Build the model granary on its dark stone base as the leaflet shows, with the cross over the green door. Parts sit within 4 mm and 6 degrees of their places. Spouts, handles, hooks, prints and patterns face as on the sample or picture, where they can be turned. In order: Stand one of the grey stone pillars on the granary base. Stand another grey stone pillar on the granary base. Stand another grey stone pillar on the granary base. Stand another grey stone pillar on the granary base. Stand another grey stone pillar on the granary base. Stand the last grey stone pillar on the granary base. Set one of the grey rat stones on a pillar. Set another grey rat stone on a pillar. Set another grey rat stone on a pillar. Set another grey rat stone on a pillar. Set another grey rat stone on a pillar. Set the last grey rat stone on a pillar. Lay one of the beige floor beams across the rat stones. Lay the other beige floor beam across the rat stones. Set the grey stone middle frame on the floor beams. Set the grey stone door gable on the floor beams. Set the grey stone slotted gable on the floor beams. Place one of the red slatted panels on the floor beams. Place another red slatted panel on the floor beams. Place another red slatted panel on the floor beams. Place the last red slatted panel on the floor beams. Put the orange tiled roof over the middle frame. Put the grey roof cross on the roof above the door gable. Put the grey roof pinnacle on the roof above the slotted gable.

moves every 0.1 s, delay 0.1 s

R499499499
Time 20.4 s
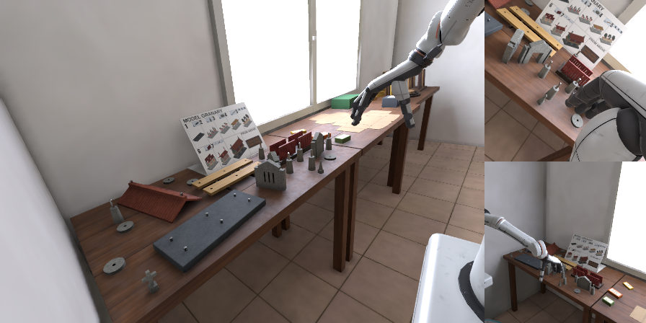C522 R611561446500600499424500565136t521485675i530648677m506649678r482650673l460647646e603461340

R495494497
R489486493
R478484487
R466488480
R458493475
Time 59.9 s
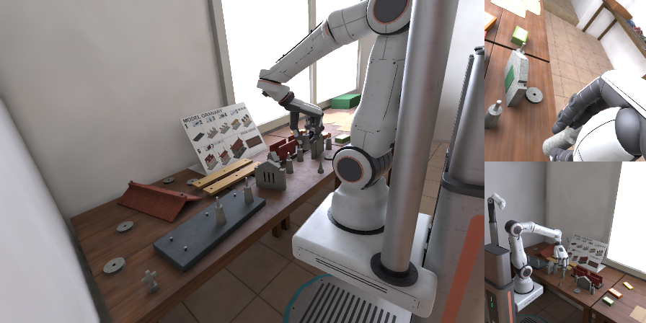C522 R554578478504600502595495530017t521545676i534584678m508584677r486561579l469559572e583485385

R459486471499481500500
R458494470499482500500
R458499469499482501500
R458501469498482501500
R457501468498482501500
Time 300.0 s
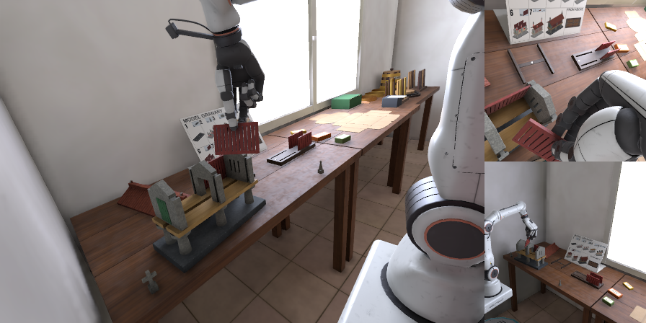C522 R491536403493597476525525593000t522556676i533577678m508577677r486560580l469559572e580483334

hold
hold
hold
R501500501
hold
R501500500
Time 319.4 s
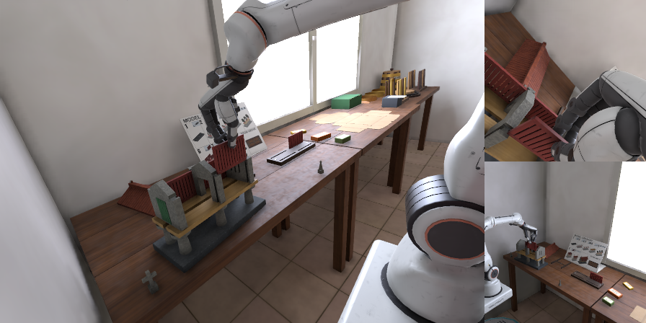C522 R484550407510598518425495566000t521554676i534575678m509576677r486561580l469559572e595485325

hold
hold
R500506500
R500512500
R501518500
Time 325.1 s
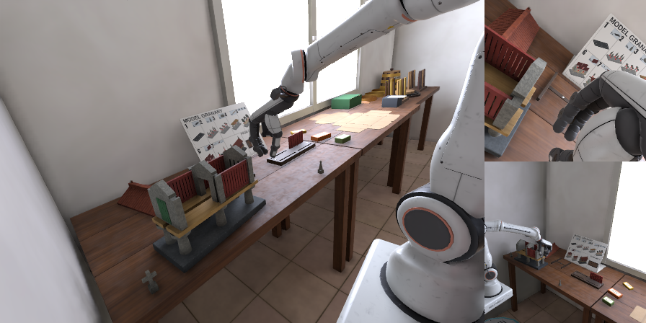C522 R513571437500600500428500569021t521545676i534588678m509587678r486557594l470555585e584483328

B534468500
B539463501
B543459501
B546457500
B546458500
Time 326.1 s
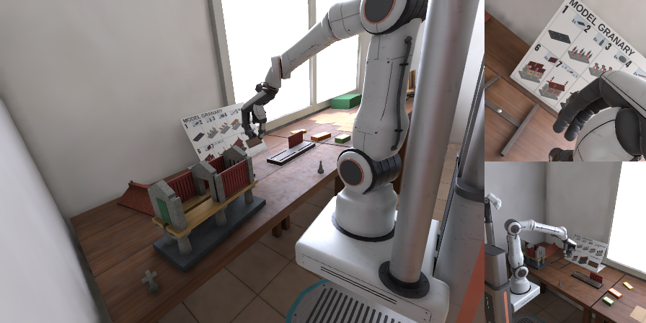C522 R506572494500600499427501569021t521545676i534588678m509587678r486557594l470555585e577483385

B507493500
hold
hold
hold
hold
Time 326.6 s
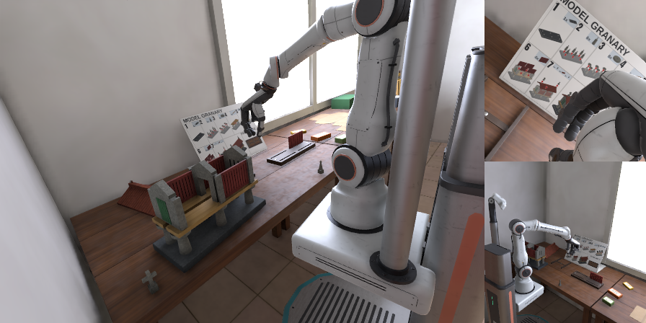C522 R505571500500600499427501569021t521545676i534588678m509587678r486557594l470555585e577483391

hold
hold
R508493507
R516489515
R525495525500501501500
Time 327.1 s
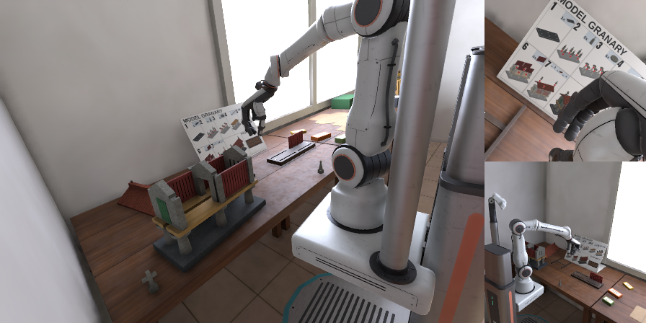C522 R507569502500600500427500569021t521545676i534588678m509587678r486557594l470555585e576483391

R533505532
R537509536501501500500
R537511536501502500500
R536511535
R537511536501501500500
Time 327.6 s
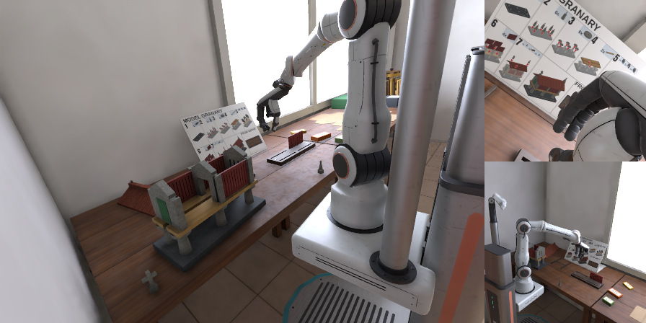C522 R525573520499600500429499570021t521545676i534588678m509587678r486557594l470555585e572483401

R536511535501502500500
R536512535
R536511534502501500500
R536511535502502500500
R535511534
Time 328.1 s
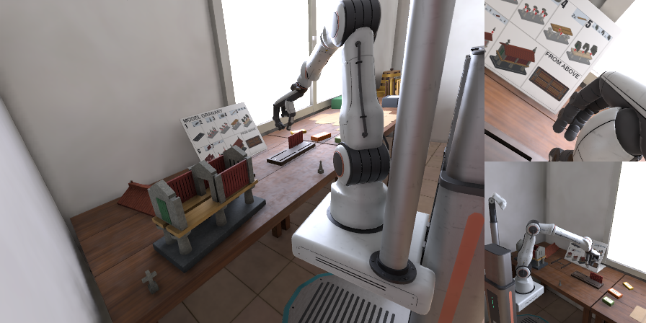C522 R546579540497600501430498571021t521545676i534588678m509587678r486557594l470555585e573485418

R533513532501501500500
R526516525
R516516516501501500500
R507509507
hold
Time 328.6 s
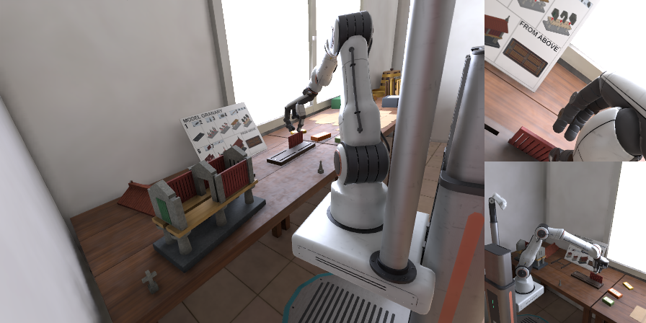C522 R560588554497600501431497573021t521545676i534588678m509587678r486557594l470555585e577491435

hold
R499499498
hold
hold
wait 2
R500498498
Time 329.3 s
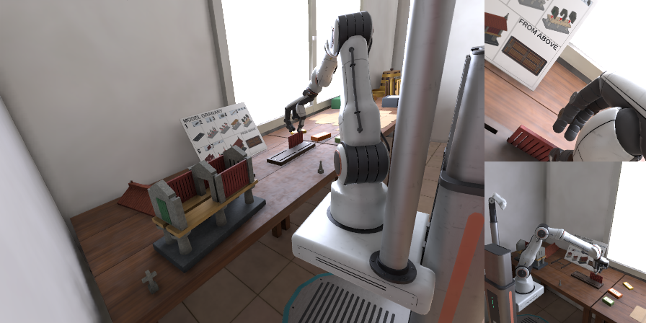C522 R560588554497600502431497573021t521545676i534588678m509587678r486557594l470555585e577491435

hold
R500499499
hold
R499504499t500504500i500495500m500496500
R498511497
R498516496t500504500i500495500m500495500
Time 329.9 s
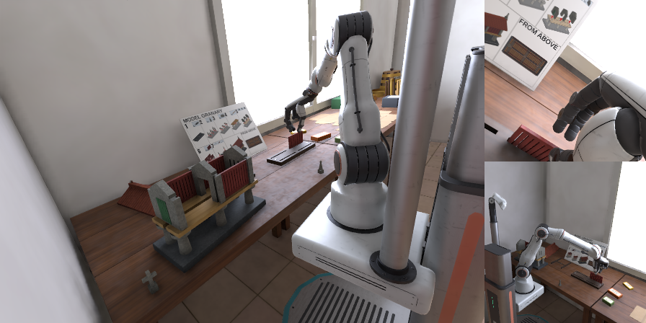C522 R560588553497600502432497573020t521546676i534587678m509587678r486557594l470555585e577491435

R499515497t500503500i500495500m500495500
R500509499t500503500i500495500m500495500
R500503499t500503500i500495500m500495500
Rt500504500i500495500m500495500
Ri500495500m500495500
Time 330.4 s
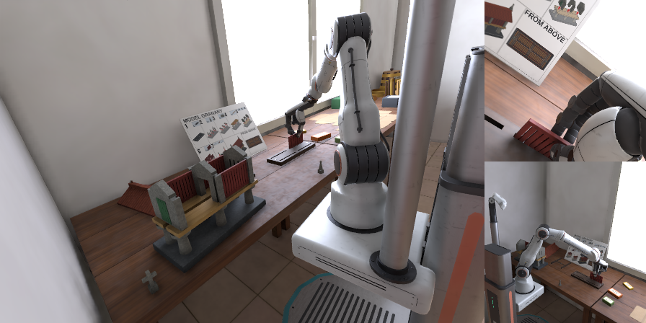C522 R559595553497600502431497573005t522552676i534579678m509579678r486557594l470555585e577491436

Rt500504499i499498499m500499499
Rt501513495i498495497m500495496r500500496l500501497
Rt502523491i497491495m499492494l501501496
Rt503523491i498489495m499490494r500500496
Rm499489495r500500496l501501496
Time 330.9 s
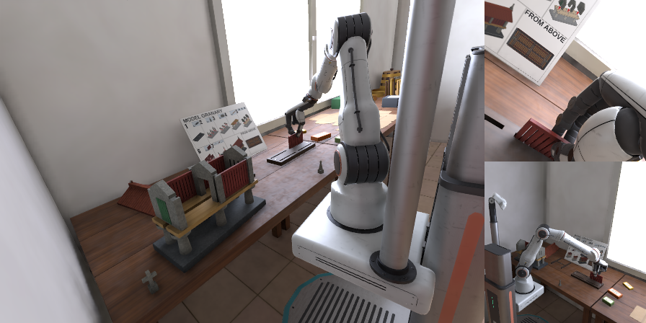C522 R559595553497600502431497573001t521554676i533576678m509577677r486557591l470556582e577491436

Rr500500496
Rt502521492i497489496r500500496l501501497
Rr500501496l500501497
hold
R500494499r499501496l500501497
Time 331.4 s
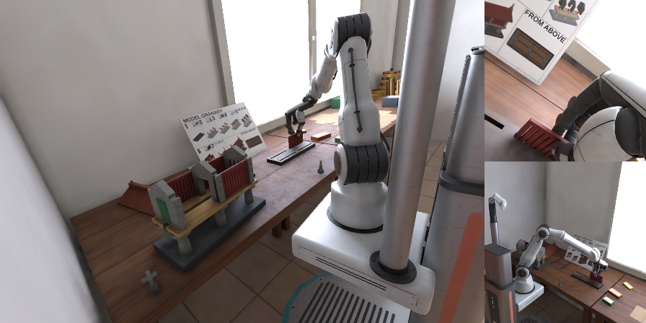C522 R559595553497600502431497573000t521555676i533576677m509576677r486557585l470557577e577491436

R500485499
R499472498r499501497l500501497
R497459495
R491452489r500502498l500501499
R483454481
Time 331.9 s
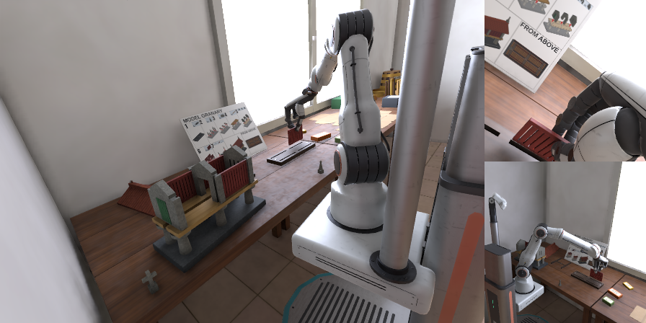C522 R559583552497600502432497573000t521555676i533576678m509576677r486559580l469559573e576490432

R475462474
R470473467500499500500
R465480463
R464485461499499500500
R464488461
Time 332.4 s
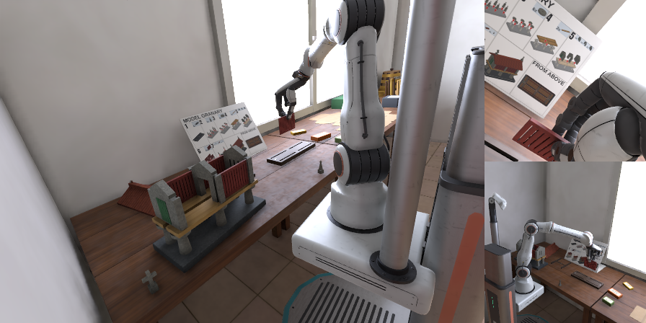C522 R544565537497600503431496572000t521555676i533576678m509576677r486560580l469560572e573484413

R464489459499499500500
R465488459
R466488459499498501500
R467488459
R468488458
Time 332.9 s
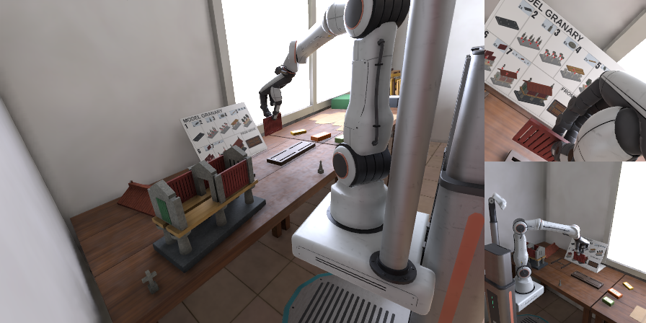C522 R525559515498600502430497571000t521555676i533576678m509576677r486560580l469560572e574483393

R469488458499499500500
R470488457
R470488456499499501500
R471488456499498501500
R473489456
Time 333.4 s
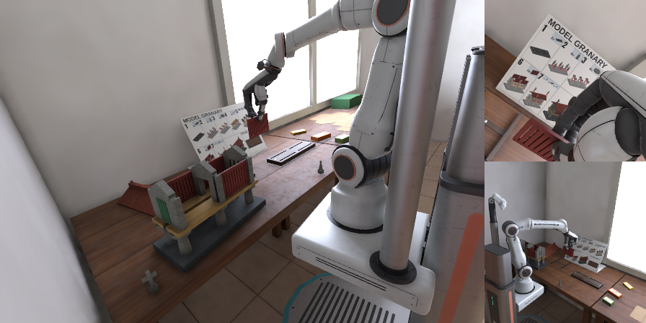C522 R507552492498600503429497571000t521555676i533576678m509576677r486560580l469560572e583486379

R474488455
R474488454
R475488454499499500500
R476488453499498500500
R477488453
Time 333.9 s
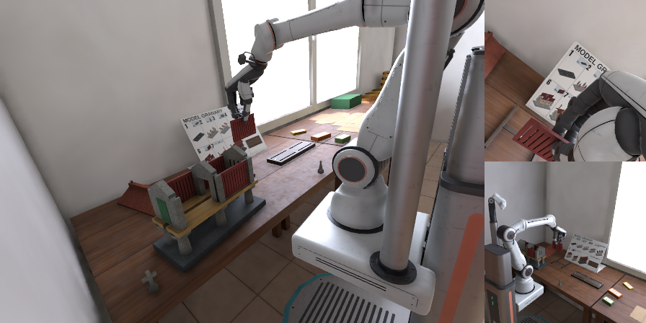C522 R492546467498600503428497570000t521555676i533576678m509576677r486560580l469560572e597489376

R477488452
R478488452499499501500
R480489451498498501500
R481489450498498500500
R482489450
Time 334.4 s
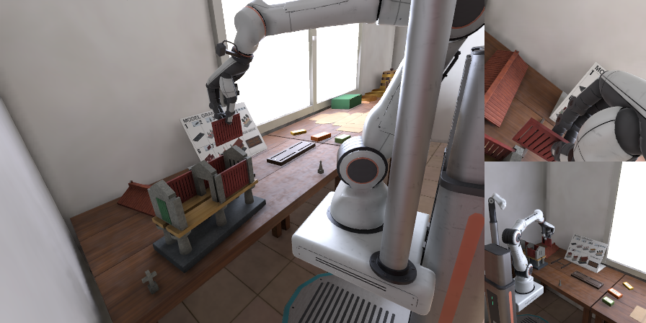C522 R480540441497600503427496568000t521555676i533576678m509576677r486560580l469560572e607491387

R482489450
R483489450498498500500
R484489450
R486489449
R486489450
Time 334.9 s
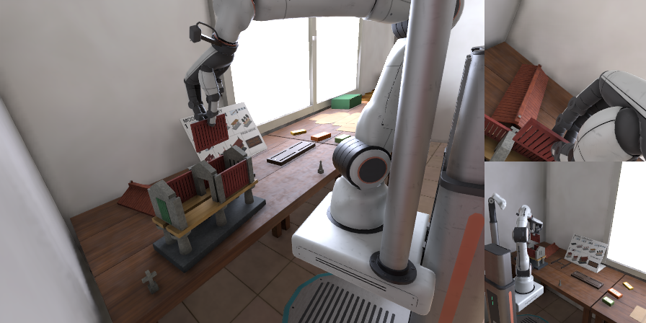C522 R470533413497600503426495567000t521555676i533576678m509576677r486560580l469560572e602488401

R486492450499498499500
R486495449
R488508456
R492528471
R496538486
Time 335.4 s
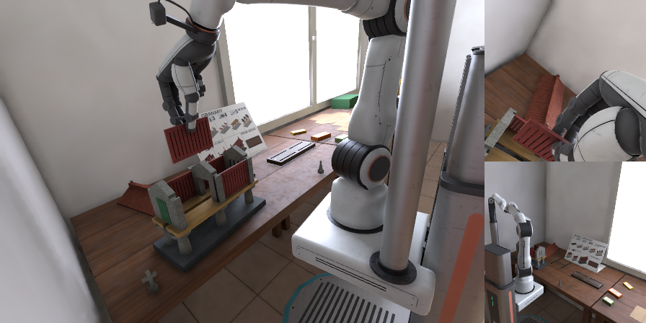C522 R463531386497600504425495566000t521555676i533576678m509576677r486560580l469560572e587484405

R499535496
R501523500
R501510501
hold
hold
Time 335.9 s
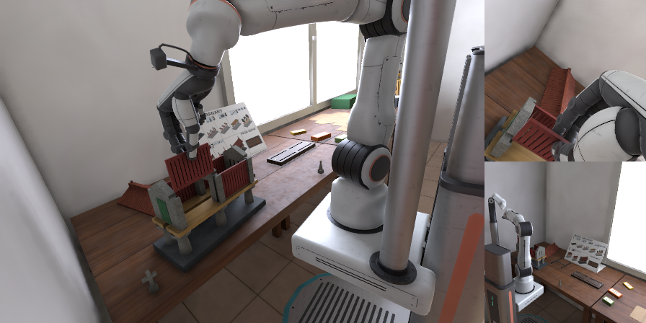C522 R462545382498600503425496566000t521555676i533576678m509576677r486560580l469560572e586484405

hold
hold
R501500502
R501500503
hold
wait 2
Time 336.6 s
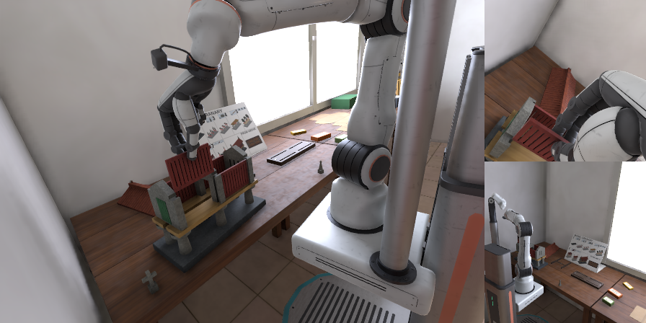C522 R462545382498600503425496566000t521555676i533576678m509576677r486560580l469560572e586484405

R502501501500500501500
R503503500500499501500
R503504500500499502500
R502504500500499502500
R501505501
R500505501
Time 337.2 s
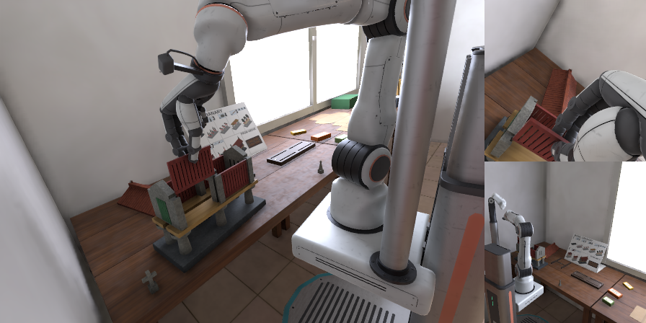C522 R462547382495600503424495565000t521555676i533576678m509576677r486560580l469560572e588485406

R500504501
R501504501
R501505501
R501504500
hold
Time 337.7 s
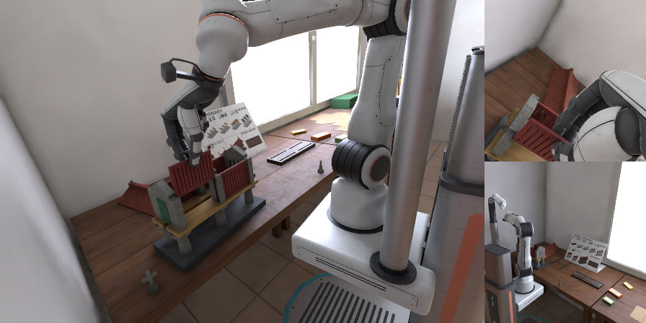C522 R462550382495600503424495565000t521555676i533576678m509576677r486560580l469560572e588485406

R501499501
hold
hold
R500505501
R500512501
R501518500
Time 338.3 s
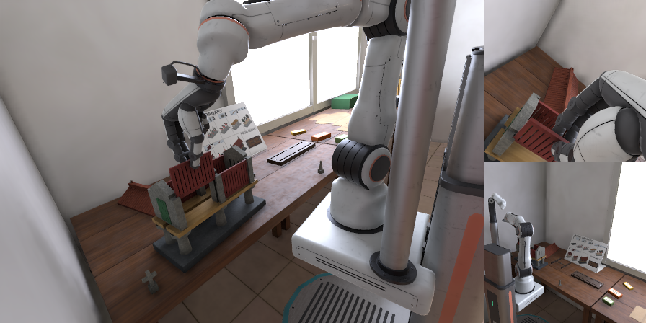C522 R462552382495600503424495565000t521555676i533576678m509576677r486560580l469560572e588485406

R501520500
R501521501
R501521501
R501520501
R501517501
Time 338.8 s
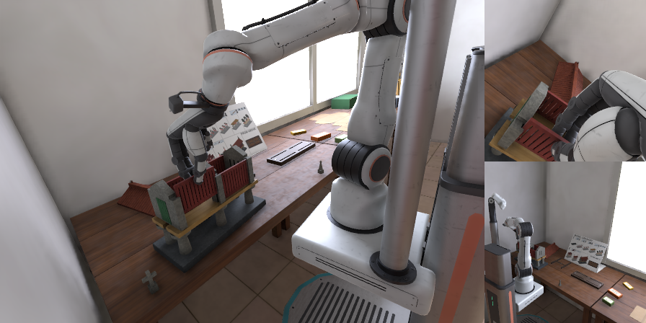C522 R462563382495600503424495565000t521555676i533576678m509576677r486560580l469560572e587484405

R501513501
R501509501
R500504500
hold
hold
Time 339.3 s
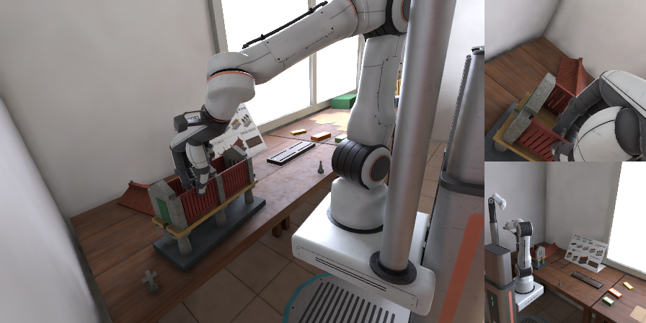C522 R462570382495600503424495565000t521555676i533576678m509576677r486560580l469560572e586484405

R501499501i498490496r499502499
Rt502516494i499492497m499492496r500501500
R501500501t500505498i500497499m500497499
R501501501t500499500i500501500m500501500r500499500
Rt500499500r500499500
Rt500499500i499502500m500502500
Rt500498500i499502500m500502500
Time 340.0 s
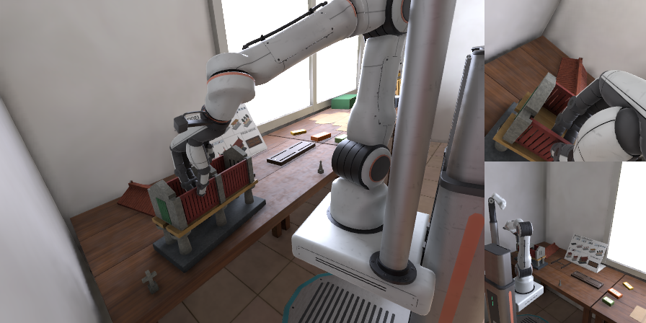C522 R462570382495600503424495565004t522552676i534578678m509578677r486560580l469560572e586484405

R500498501t500494500i500508500m500508500r500499502l500499502
R500488501t500488500i500512500m500513500l500500504
R499477502500499500500t500491500r500498508l500499505
R493468509500495500500t500495501r500499506l501497508
R486466518500490499500
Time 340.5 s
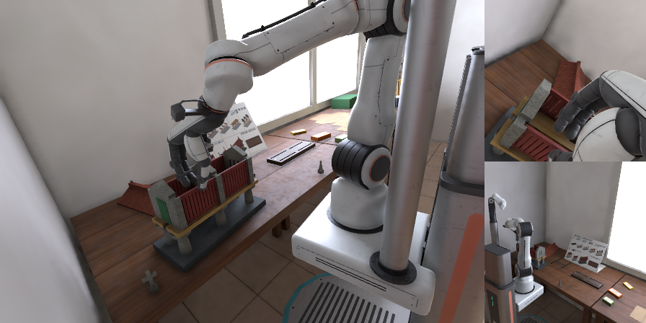C522 R462563382495600503423495563027t521542676i533590678m509591677r486558585l469558577e587484405

R479477525500485499500i500501500r500500503l501499503
R475491528500482500500r500500503l501500502
R473500530500481501500l501500502
R474502530500482501500r500500503
R475502530500482502500r500500503l500499502
